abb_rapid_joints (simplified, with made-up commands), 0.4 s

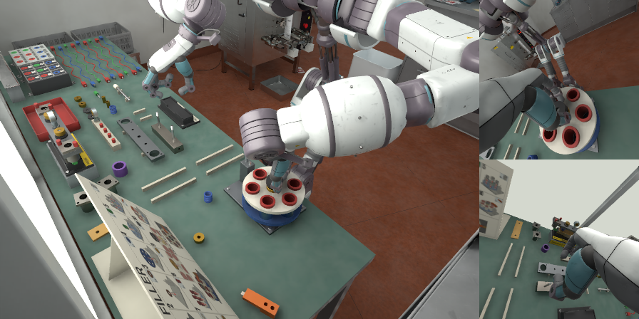R joints 117 30 -90 118 58 -101 104, 658 1 226, 0 0 -100, 94 -33 0, 26, tips 24 26 134, 25 90 136, 9 54 93. L joints 124 63 -114 101 126 -92 -119, 559 361 113, 1 -1 -100, 88 48 0, 31, tips 33 -33 153, 34 -82 154, 8 -87 155. Torso joints 474. Base. Camera 1020 752 710, -48 -57 -67, -78 62 3
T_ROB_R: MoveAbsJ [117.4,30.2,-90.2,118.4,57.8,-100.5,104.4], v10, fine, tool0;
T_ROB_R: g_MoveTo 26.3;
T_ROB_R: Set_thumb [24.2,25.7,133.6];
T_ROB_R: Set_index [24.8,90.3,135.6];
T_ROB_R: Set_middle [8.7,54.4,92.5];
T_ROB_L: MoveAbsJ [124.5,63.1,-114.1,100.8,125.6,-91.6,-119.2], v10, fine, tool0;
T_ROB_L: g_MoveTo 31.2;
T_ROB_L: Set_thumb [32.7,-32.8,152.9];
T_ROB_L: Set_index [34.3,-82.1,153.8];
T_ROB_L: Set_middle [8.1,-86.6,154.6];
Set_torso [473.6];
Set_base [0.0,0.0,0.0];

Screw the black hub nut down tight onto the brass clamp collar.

T_ROB_R: MoveAbsJ [117.3,30.5,-90.2,118.4,57.8,-100.2,104.2], v10, fine, tool0;
T_ROB_R: g_MoveTo 25.9;
T_ROB_R: Set_thumb [24.2,26.1,133.6];
T_ROB_R: Set_index [24.8,90.1,134.8];
T_ROB_R: Set_middle [8.7,54.7,92.3];
T_ROB_L: MoveAbsJ [124.4,60.4,-114.2,100.7,123.0,-95.6,-125.5], v30, fine, tool0;
T_ROB_L: g_MoveTo 13.7;
T_ROB_L: Set_thumb [22.9,-51.7,147.6];
T_ROB_L: Set_index [32.3,-72.7,151.9];
T_ROB_L: Set_middle [8.2,-75.0,150.8];
Set_base [0.0,-0.1,0.0];
